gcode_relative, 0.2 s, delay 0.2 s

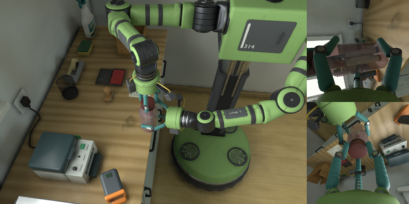R 349 -382 278, 0 0 -100, 100 1 0, 48. L 332 -394 175, -17 -96 -21, -48 27 -84, 96. Camera 849 -281 965, -59 -10 -80, -13 99 -2

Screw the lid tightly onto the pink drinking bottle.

T1 G91 G1 X0.0 Y0.0 Z0.0 A0.0 B0.0 C-20.2 S36.1
T2 G91 G1 X0.0 Y0.0 Z0.0 A0.0 B0.0 C0.0 S84.0
